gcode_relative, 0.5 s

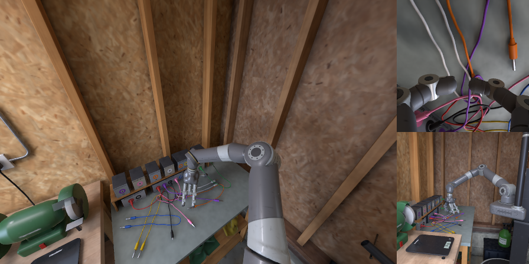R 626 138 59, -2 11 -99, -99 15 4, 16, tips 0 -21 158, 30 125 157, 0 18 160, -30 122 159. Base. Camera 30 146 847, 86 -9 -50, -11 -99 0

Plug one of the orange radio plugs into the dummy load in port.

G91 G1 X-6.6 Y-57.9 Z-0.7 A-1.3 B1.0 C18.0 S15.9
